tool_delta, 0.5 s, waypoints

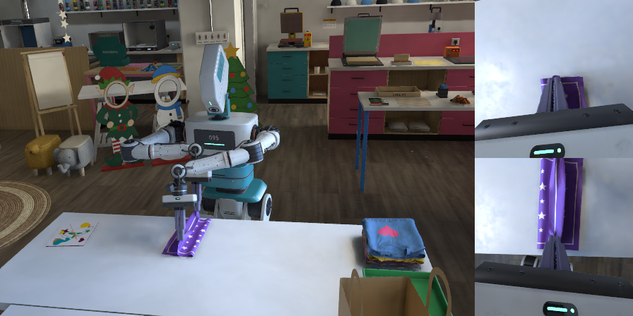R -216 888 1739, -3 95 -32, -96 6 27, 2. L -259 890 1497, 0 91 -41, -99 6 14, 3. Base. Camera 1725, -1 35 94, 100 4 0

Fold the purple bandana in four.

R499463490503500492498 L505465492500494500497 B500500500
